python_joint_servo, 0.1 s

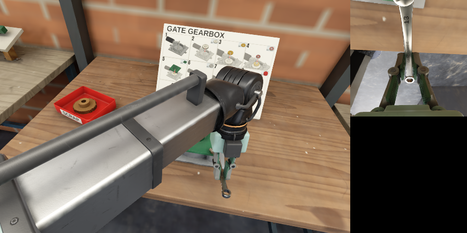R joints 6 89 102 102 -11 -95 -46, 683 -110 83, -12 -17 -98, 64 -77 6, 12. Torso joints 682. Base. Camera 384 -172 512, 59 44 -68, 64 -76 6
arm.servo_j([0.106, 1.561, 0.102, 0.102, -0.188, -1.660, -0.803])
arm.gripper.move(0.012)
torso.move(0.682)
base.move(0.000, 0.000, 0.000)

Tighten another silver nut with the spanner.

arm.servo_j([0.091, 1.561, 0.099, 0.099, -0.149, -1.705, -0.554])
arm.gripper.move(0.000)
